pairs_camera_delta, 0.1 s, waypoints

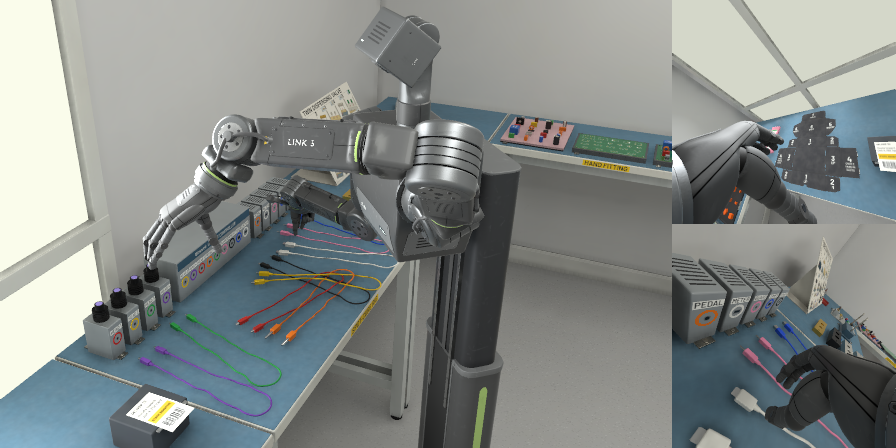R -118 14 2205, -10 87 48, 26 -44 86, 30, tips 12 18 105, 20 61 105, 5 61 105, -8 34 56, -18 33 50. L -231 43 1098, -1 89 46, 96 -13 26, 81, tips 13 10 103, 18 -89 104, 3 -90 105, -11 -90 102, -24 -88 86. Base. Camera 1896, 1 -89 -46

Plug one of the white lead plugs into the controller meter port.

R: position x=-18 y=+41 z=+21 rotation rx=+0.3 ry=-0.2 rz=-0.2 grip=-1 thumb thumb_x=+0 thumb_y=+0 thumb_z=+0 index index_x=+0 index_y=+0 index_z=+0 middle middle_x=+0 middle_y=+0 middle_z=+0 ring ring_x=+0 ring_y=+0 ring_z=+0 little little_x=-1 little_y=+0 little_z=+0 | L: position x=+0 y=+0 z=+0 | base forward=+0 left=+0 turn_left=+0.1
